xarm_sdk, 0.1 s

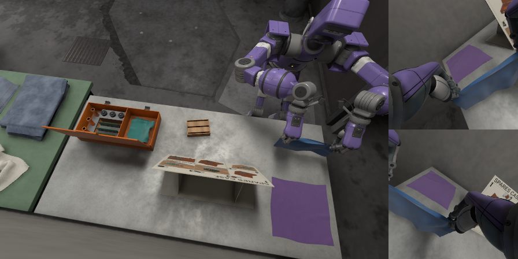R 640 -100 150, 0 0 -100, 100 0 0, 0, tips 14 40 124, 24 49 125, 5 49 124, -10 43 56. L 639 100 150, 0 0 -100, -100 1 0, 0, tips 16 -40 125, 26 -50 126, 6 -51 125, -10 -43 56. Base. Camera 1091 -425 955, -45 -9 -89, -20 98 1
right.set_servo_cartesian([639.6, -99.9, 150.0, 180.0, -0.1, 89.8])
right.set_gripper_position(0)
right.move_thumb(14.2, 39.5, 123.8)
right.move_index(24.3, 49.1, 125.3)
right.move_middle(5.0, 49.5, 124.3)
right.move_ring(-9.9, 42.9, 55.6)
left.set_servo_cartesian([639.5, 100.1, 150.4, 180.0, -0.2, -90.3])
left.set_gripper_position(0)
left.move_thumb(15.8, -40.2, 124.8)
left.move_index(25.7, -50.4, 125.8)
left.move_middle(6.2, -50.5, 125.4)
left.move_ring(-9.9, -42.6, 55.7)
base.move(0.0, 0.0, 0.0)

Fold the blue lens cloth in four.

right.set_servo_cartesian([639.3, -100.8, 147.0, 179.5, 0.1, 89.8])
right.set_gripper_position(4)
right.move_thumb(19.0, 72.0, 107.3)
right.move_index(18.3, 31.5, 117.1)
right.move_middle(5.0, 35.8, 115.7)
right.move_ring(-9.8, 42.9, 55.5)
left.set_servo_cartesian([638.8, 100.6, 147.4, 180.7, -0.1, -90.3])
left.move_thumb(19.8, -75.3, 106.6)
left.move_index(18.0, -32.0, 116.9)
left.move_middle(4.2, -34.6, 115.9)
left.move_ring(-9.9, -42.2, 55.8)
base.move(0.0, -0.1, 0.0)
